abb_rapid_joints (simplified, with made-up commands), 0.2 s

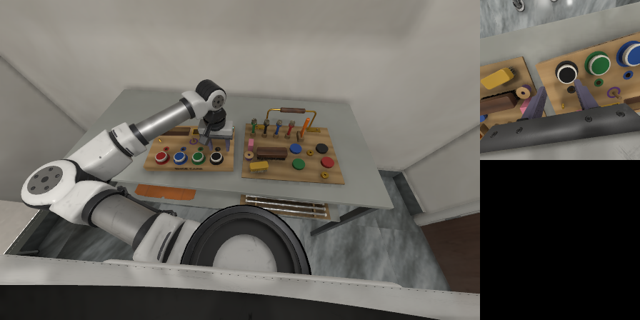R joints -78 91 84 124 86 94 134, 620 110 112, 0 0 -100, 0 100 0, 54. Torso joints 577. Base. Head 4 56. Camera 241 5 597, 56 4 -83, 7 -100 0
MoveAbsJ [-78.2,91.0,84.4,124.4,86.0,94.2,133.6], v10, fine, tool0;
g_MoveTo 54.0;
Set_torso [577.3];
Set_base [0.0,0.0,0.0];
Set_head [3.9,56.0];

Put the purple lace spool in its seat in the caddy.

MoveAbsJ [-75.0,90.9,84.7,124.3,86.2,94.0,138.9], v150, fine, tool0;
Set_base [-0.1,0.0,0.0];
